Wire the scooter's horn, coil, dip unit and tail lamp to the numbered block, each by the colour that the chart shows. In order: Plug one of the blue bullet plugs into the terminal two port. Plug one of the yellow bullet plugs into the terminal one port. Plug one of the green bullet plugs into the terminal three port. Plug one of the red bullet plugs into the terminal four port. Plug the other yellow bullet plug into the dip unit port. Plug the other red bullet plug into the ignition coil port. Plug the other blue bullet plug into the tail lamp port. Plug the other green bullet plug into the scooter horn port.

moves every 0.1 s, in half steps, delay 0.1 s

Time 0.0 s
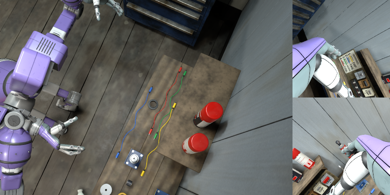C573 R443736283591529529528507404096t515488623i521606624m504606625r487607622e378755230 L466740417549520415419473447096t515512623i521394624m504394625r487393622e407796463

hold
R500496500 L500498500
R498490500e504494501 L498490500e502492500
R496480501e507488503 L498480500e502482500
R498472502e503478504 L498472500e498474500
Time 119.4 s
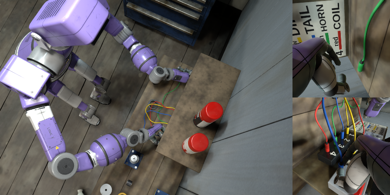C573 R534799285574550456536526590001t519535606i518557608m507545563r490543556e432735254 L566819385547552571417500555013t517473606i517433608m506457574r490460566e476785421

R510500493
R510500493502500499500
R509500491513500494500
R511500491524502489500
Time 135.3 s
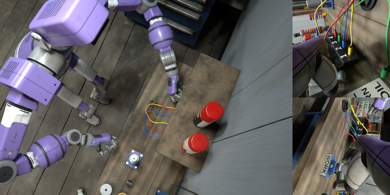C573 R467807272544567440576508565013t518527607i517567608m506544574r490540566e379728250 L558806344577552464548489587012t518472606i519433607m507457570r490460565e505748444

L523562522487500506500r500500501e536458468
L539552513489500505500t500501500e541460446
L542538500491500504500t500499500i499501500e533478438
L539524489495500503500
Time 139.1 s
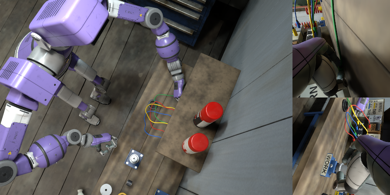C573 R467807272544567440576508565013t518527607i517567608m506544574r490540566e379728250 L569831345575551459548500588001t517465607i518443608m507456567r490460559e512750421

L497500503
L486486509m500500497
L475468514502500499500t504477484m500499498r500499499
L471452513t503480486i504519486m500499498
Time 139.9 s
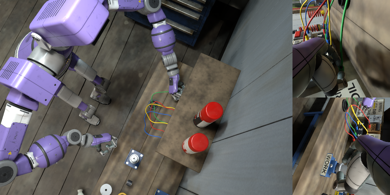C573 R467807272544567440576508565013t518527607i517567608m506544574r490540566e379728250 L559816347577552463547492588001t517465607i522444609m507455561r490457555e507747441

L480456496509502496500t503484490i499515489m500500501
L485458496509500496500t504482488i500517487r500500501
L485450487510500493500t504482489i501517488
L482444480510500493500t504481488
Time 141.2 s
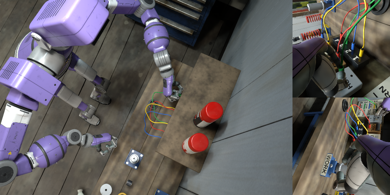C573 R467808272544567440576508565013t518527607i517567608m506544574r490540566e379728250 L552792339581551471546474585002t518466607i519444608m507455562r490456556e502755442

L509538496
L511536495
L511524495
L507512497
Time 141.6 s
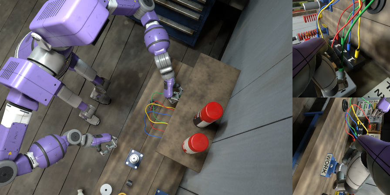C573 R467808272544567440576508565013t518527607i517567608m506544574r490540566e379728250 L554798338581551471546474585002t518466607i519444608m507455562r490456556e502757439

L507504497
L515500493
L522500490
L516498492
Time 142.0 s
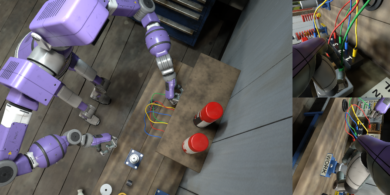C573 R467807272544567440576508565013t518527607i517567608m506544574r490540566e379728250 L557799337581551471546475585002t518466607i519444608m507455562r490456556e503756437

hold
L504500500t501487493i502512493r500501500
Lt501484491i503514491
Lt501482490i502516489
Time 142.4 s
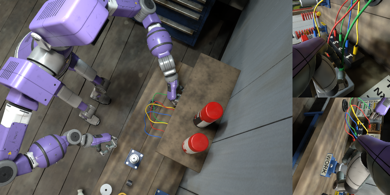C573 R467807272544567440576508565013t518527607i517567608m506544574r490540566e379728250 L558799336581551471546475585002t518466606i521444608m507455562r490457556e504756437

Lt502480488i502519487
Lt503478486i504520485
Lt503477485i504521484
hold
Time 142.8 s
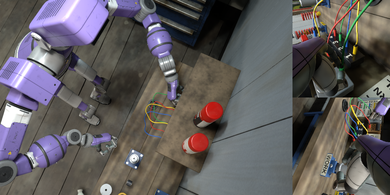C573 R467807272544567440576508565013t518527607i517567608m506544574r490540566e379728250 L558799336581551471546475585002t518466606i519444608m507455562r490457556e504756437

L505500497
L507498497
L507498497
L509498496
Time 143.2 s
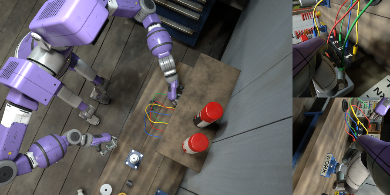C573 R467807272544567440576508565013t518527607i517567608m506544574r490540566e379728250 L558799336581551471546475585002t518465606i519444608m507455562r490457556e504756436

L511498495
hold
L512498497489500505500
L513498499476500511500
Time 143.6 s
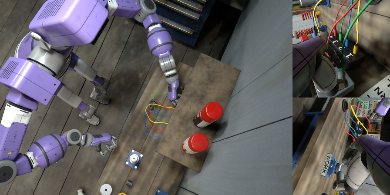C573 R467807272544567440576508565013t518527607i517567608m506544574r490540566e379728250 L558799335581551471546476585002t519465606i519443608m507455562r490457556e504756436

L513498499470500512500
L513500499474500510500
L512500497494500501500
L511498495516500492500
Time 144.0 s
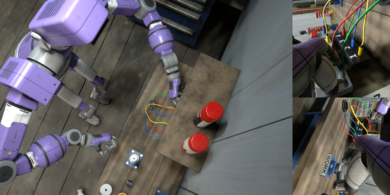C573 R467807273544567440576508565013t518527607i517567608m506544574r490540566e379728250 L558799335576552461548495588002t519465606i519443608m507455562r490457556e504754439

L512498492527500487500
L510500493528500485500
L508500494530500484500
L508500494531498486500
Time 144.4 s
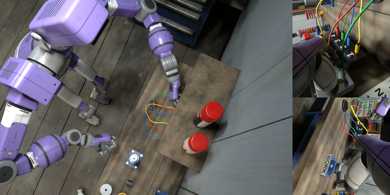C573 R467807272544567440576508565013t518527607i517567608m506544574r490540566e379728250 L559799335581551471547474584002t519465606i519443608m507455562r490457556e505756435

L506498495529498487500
L508498494525500488500
L509498496505500496500
L510496498483500506500
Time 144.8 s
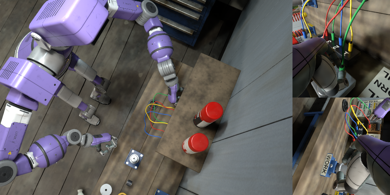C573 R467807272544567440576508565013t518527607i517567608m506544574r490540566e379728250 L559799335585549481543455578002t520466606i519444608m507455562r490457556e506756431

L513496499473500513500
L513496499473500513500
L512496497483500506500
L510498498492500502500t501478486
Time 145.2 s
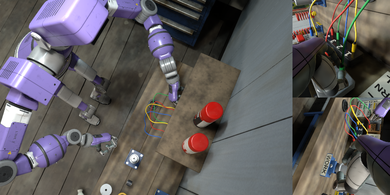C573 R467807273544567440576508565013t518527607i517567608m506544574r490540566e379728250 L559799335581551472546473584002t519465606i519443608m507455562r490457556e505756435

L506498499
L501498502
L496498502
L496498502i505522483
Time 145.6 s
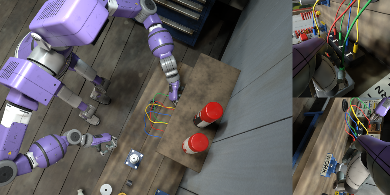C573 R467808272544567440576508565013t518527607i517567608m506544574r490540566e379728250 L559799335581551471546474585001t519465606i519443609m507455562r490457556e504756436

L496498502
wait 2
L498498501
L500498500t501483490i504518487
Lt500494497i501507496
Lt500501500i500499500
Lt500502500
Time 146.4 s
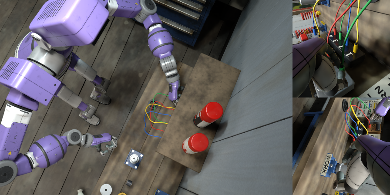C573 R467808272544567440576508565013t518527607i517567608m506544574r490540566e379728250 L559799335581551471546474585002t518465607i518443609m507455562r490457556e504756436

Lt500502500i500498500
Lt500503500i500497500
Lt500505500i499493499m500501502r500501502
Lt500507500i499491499m500502506r500501505
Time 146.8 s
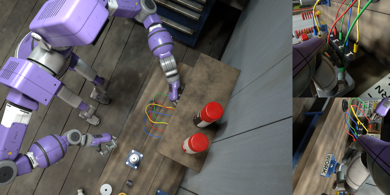C573 R467808272544567440576508565013t518527607i517567608m506544574r490540566e379728250 L559799335581551471546474585007t518469606i518439609m507455563r490457556e504756436

Lt499504500i499494499m500502507r500501505
Lm500501507r500501506
Lm500500506r500501505
Lr500501504
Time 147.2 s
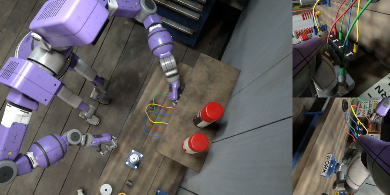C573 R467808272544567440576508565013t518527607i517567608m506544574r490540566e379728250 L559799335581551471546474585013t517473606i517433608m507457572r490459564e504756436

hold
hold
L484486508r500500501
L468472517500498500500m499500501
L460474532501496502500
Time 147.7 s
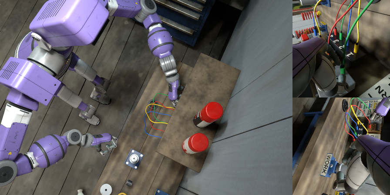C573 R468808272544567440576508565013t518527607i517567608m506544574r490540566e379728250 L557797336581551471546474585013t517473606i517433608m507457574r490460566e503755439

L460484543499492503500
L461500558496486506500
L463512568495482509500
L465518573495482509500
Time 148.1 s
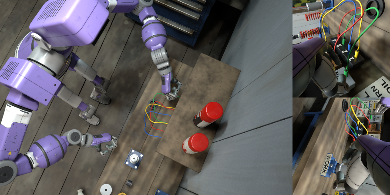C573 R467808272544567440576508565013t518527607i517567608m506544574r490540566e379728250 L548795347581553477540477589013t517473606i517433608m506457574r490460566e496755450

L465520573496482506500
L465520573494480507500
L465520573495480509500
L464520576495480509500
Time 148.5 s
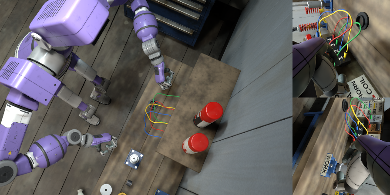C573 R467808272544567440576508565013t518527607i517567608m506544574r490540566e379728250 L540799364581557486528483594013t517473606i517433608m506457574r490460566e486753463

L465518573497480508500
L465518573497480508500
L466520575495480509500
L467520572494482507500
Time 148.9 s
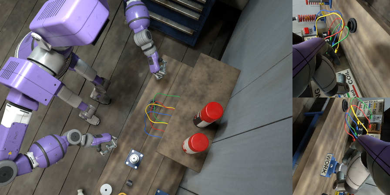C573 R467808272544567440576508565013t518527607i517567608m506544574r490540566e379728250 L533803380578562496515488598013t517473606i517433608m506457574r490460566e476746474

L469518567496482506500
L474516554498486505500
L483512539498490505500
L491506519499494503500
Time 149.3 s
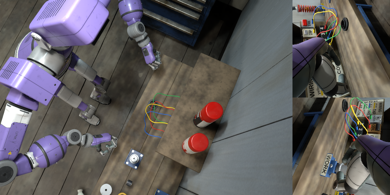C573 R467808272544567440576508565013t518527607i517567608m506544574r490540566e379728250 L526807394575566503504491600013t517473606i517433608m506457574r490460566e470739480

L496502506
hold
hold
hold
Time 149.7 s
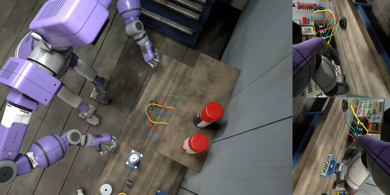C573 R467808272544567440576508565013t518527607i517567608m506544574r490540566e379728250 L526807395575566504503492600013t517473606i517433608m506457574r490460566e469739480

hold
hold
hold
hold
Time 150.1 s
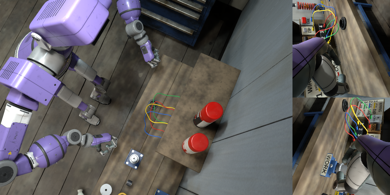C573 R467808272544567440576508565013t518527607i517567608m506544574r490540566e379728250 L526807395575566504503491600013t517473606i517433608m506457574r490460566e469739480

hold
hold
hold
hold
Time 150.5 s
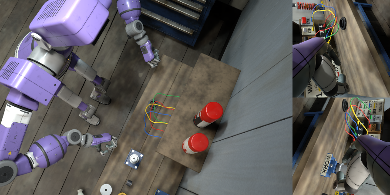C573 R467808272544567440576508565013t518527607i517567608m506544574r490540566e379728250 L526807395575566504503491600013t517473606i517433608m506457574r490460566e469739480

done
